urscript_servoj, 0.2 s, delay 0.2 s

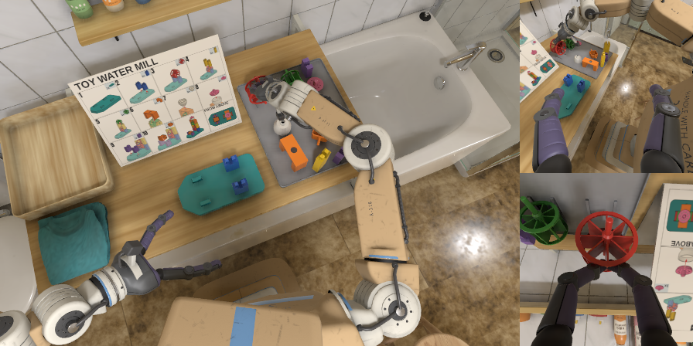R joints 100 25 -119 59 -36 -8 38, 695 -305 978, 71 0 -71, -1 100 0, 0, tips 0 -6 145, 0 6 146. L joints 98 32 -40 144 -74 5 -115, 275 14 1215, 25 -82 -52, -89 -40 21, 126, tips 0 75 146, 0 -74 147. Torso joints 507. Base. Camera 141 -80 1880, 30 -12 -95, -37 -93 0
servoj([1.7444, 0.4404, -2.0816, 1.0296, -0.6206, -0.1421, 0.6719]) # right
rq_move(255) # right
set_thumb([0.000, -0.006, 0.145]) # right
set_index([0.000, 0.006, 0.146]) # right
servoj([1.7115, 0.5564, -0.7011, 2.5119, -1.2852, 0.0857, -2.0094]) # left
rq_move(0) # left
set_thumb([0.000, 0.075, 0.146]) # left
set_index([0.000, -0.074, 0.147]) # left
set_torso([0.507])
set_base([0.000, 0.000, 0.0000])

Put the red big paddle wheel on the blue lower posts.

servoj([1.9075, 0.5152, -2.0308, 1.5241, -0.8478, -0.3712, 0.9615]) # right
set_thumb([0.000, 0.023, 0.124]) # right
set_index([0.000, -0.037, 0.111]) # right
servoj([1.7116, 0.5562, -0.7017, 2.5103, -1.2858, 0.0857, -2.0107]) # left
